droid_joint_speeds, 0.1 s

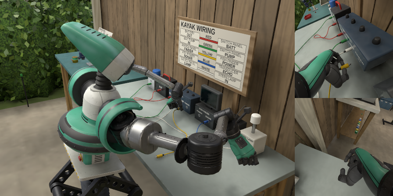R joints 121 71 -118 115 -118 86 -35, 514 -362 120, 38 19 -90, -1 -98 -20, 12, tips 17 28 106, 17 67 107, 6 43 74, -10 40 66, -21 39 60. L joints 109 34 -124 83 -111 77 -29, 621 267 32, 32 -12 -94, -2 -99 12, 2, tips 19 -35 105, 19 -58 107, 6 -46 62, -10 -44 56, -23 -42 51. Torso joints 231. Base. Camera -255 -940 805, 43 80 -42, 88 -48 -1

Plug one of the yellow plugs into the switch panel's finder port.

[0.00, 0.00, 0.00, 0.01, 0.00, 0.00, 0.00, 0.87, 0.000, 0.000, 0.000, 0.000, 0.000, 0.000, 0.000, 0.000, 0.000, 0.000, 0.000, 0.000, 0.000, 0.000, 0.000, -0.10, -0.16, 0.05, -0.38, 0.07, -0.06, -0.19, 1.00, 0.008, -0.025, -0.011, 0.005, 0.017, -0.012, 0.000, 0.000, 0.000, 0.000, 0.000, 0.000, 0.000, 0.000, 0.000, 0.000, 0.000, 0.000, 0.00]
